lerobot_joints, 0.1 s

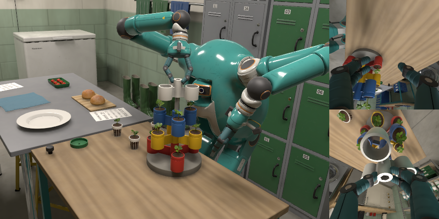R joints 131 36 -60 112 96 -87 -29, 366 111 360, 27 31 -91, -74 67 1, 24, tips 0 -20 145, 12 20 146, -12 21 146. L joints 80 124 -69 124 -51 53 35, 379 365 201, 18 -40 -90, 91 42 0, 61, tips 0 40 146, 12 -39 147, -12 -39 147. Torso joints 408. Base. Camera 1118 1011 675, -57 -74 -35, -80 60 3
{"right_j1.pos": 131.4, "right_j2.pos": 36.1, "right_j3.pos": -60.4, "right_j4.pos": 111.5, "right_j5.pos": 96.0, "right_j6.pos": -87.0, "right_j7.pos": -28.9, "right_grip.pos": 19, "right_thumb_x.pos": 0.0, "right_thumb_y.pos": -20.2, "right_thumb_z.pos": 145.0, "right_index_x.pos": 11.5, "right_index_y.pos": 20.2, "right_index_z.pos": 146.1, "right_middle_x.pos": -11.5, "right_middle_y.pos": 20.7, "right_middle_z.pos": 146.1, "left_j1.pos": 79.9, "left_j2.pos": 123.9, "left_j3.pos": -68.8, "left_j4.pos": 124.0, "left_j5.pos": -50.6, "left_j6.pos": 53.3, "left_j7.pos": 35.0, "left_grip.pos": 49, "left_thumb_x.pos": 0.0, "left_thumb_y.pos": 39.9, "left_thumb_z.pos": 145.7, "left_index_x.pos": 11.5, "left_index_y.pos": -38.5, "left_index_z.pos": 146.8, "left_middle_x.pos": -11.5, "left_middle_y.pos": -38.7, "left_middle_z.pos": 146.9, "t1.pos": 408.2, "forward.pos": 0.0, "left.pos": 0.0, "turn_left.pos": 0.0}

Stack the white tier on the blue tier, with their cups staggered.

{"right_j1.pos": 129.5, "right_j2.pos": 35.8, "right_j3.pos": -61.6, "right_j4.pos": 113.6, "right_j5.pos": 93.6, "right_j6.pos": -85.7, "right_j7.pos": -27.5, "right_grip.pos": 7, "right_thumb_x.pos": 0.0, "right_thumb_y.pos": -4.3, "right_thumb_z.pos": 139.0, "right_index_x.pos": 11.5, "right_index_y.pos": 7.6, "right_index_z.pos": 141.5, "right_middle_x.pos": -11.5, "right_middle_y.pos": 8.2, "right_middle_z.pos": 142.3, "left_j1.pos": 79.9, "left_j2.pos": 124.0, "left_j3.pos": -68.8, "left_j4.pos": 124.0, "left_j5.pos": -50.6, "left_j6.pos": 53.3, "left_j7.pos": 34.9, "left_grip.pos": 49, "left_thumb_x.pos": 0.0, "left_thumb_y.pos": 40.5, "left_thumb_z.pos": 145.7, "left_index_x.pos": 11.5, "left_index_y.pos": -38.7, "left_index_z.pos": 146.9, "left_middle_x.pos": -11.5, "left_middle_y.pos": -39.5, "left_middle_z.pos": 146.9, "t1.pos": 408.2, "forward.pos": 0.0, "left.pos": 0.2, "turn_left.pos": 0.0}
